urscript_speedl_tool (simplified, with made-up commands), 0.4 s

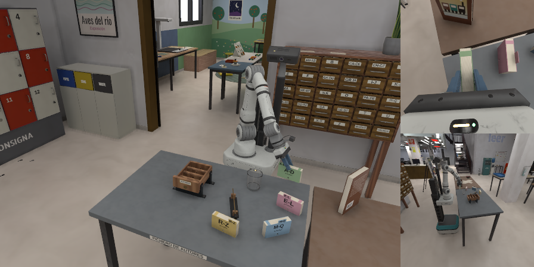R 493 776 1228, 46 83 -33, -57 -1 -82, 29. Base. Camera 926, 0 43 90, 100 -1 0

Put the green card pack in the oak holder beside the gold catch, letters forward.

speedl(in_tool([-0.049, 0.125, -0.194, 0.05, -0.02, -0.06]), a=5)
rq_move(194)
set_base([0.000, 0.000, 0.000])
